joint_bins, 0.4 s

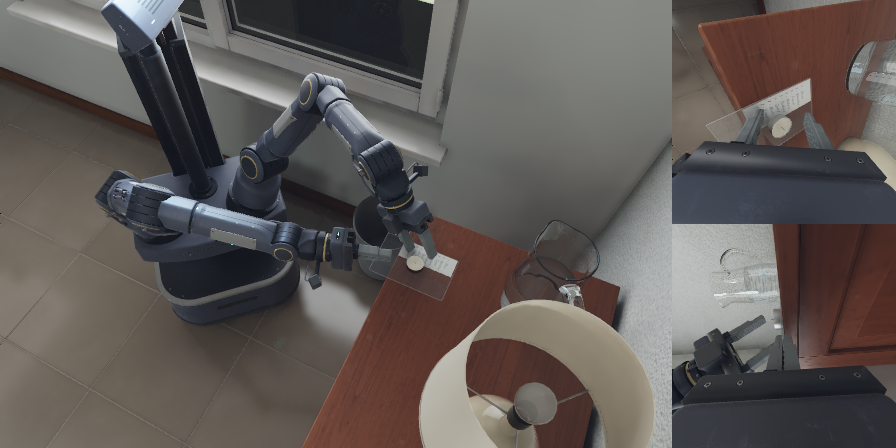R joints -39 62 20 59 140 11 99, 542 389 801, 45 89 -1, 0 -1 -100, 0. L joints 29 19 33 57 137 -74 111, 565 456 832, 50 26 -83, 73 38 56, 58. Torso joints 100. Camera 1060 141 1808, -53 14 -84, 29 96 -3

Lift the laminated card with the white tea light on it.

128 127 127 129 129 129 128 0 118 133 128 105 124 110 122 136 128
